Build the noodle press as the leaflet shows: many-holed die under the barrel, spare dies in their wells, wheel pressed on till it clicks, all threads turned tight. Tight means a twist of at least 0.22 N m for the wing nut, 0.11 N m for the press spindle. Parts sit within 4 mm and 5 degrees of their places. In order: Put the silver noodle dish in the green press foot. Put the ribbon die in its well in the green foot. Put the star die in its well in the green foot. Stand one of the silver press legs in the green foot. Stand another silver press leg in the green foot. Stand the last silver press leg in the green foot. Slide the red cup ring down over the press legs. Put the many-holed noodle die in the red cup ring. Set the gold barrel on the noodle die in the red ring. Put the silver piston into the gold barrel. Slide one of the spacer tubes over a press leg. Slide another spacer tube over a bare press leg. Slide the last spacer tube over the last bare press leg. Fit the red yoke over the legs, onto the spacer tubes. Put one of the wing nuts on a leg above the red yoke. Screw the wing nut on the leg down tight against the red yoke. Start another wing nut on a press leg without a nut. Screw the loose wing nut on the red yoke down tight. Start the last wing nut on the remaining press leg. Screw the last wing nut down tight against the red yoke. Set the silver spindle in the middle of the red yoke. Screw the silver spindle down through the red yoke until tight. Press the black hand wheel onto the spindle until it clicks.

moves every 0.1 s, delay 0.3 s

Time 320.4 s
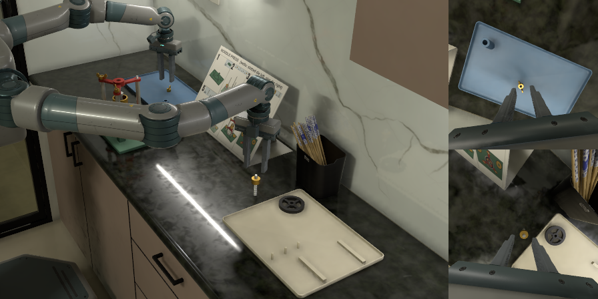C531 R526759647500600500589501454047e460691593 L441771832500600500411500545037e360690806

L501526498
L500519499
L499510500
L498504500
hold
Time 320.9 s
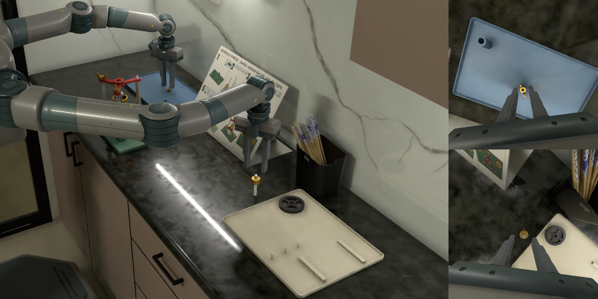C531 R526759647500600500589501454047e460691593 L443779831500600500411500546029e362695804

hold
L498500499500500500471
hold
hold
hold
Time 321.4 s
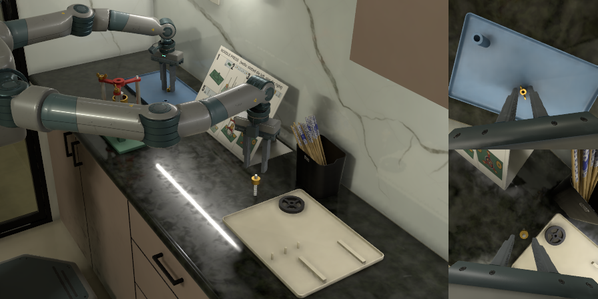C531 R526759647500600500589501454047e460691593 L443782831500600500411500546029e363697804

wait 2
L498492500
L498484499
L496470493500498500500
L494458485500496500500
L491448472500494500500
L488444461500492500500
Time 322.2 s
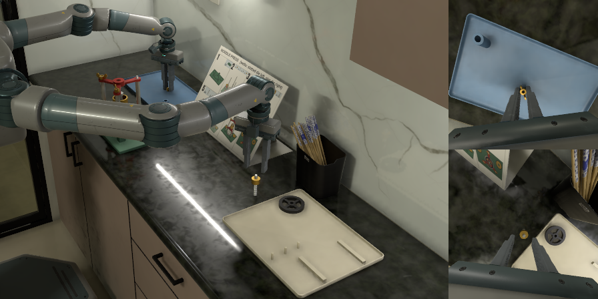C531 R526759647500600500589501454047e460691593 L443781831500600500411500547017e363696804

L485444452500490501500
L484446447499489501500e485459505
L483448444499489501500
L483449443499489501500
L483450442499489500500
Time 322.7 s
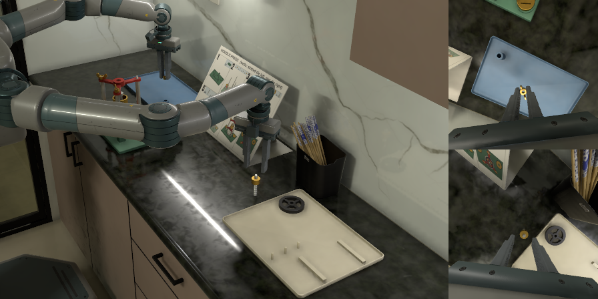C531 R526759647500600500589501454047e460691593 L440762820501600501408500539017e355682809

L483451441499489500500
L483452440499489500500
L482453439499489501500
L483454438499488501500
L483455438499488501500
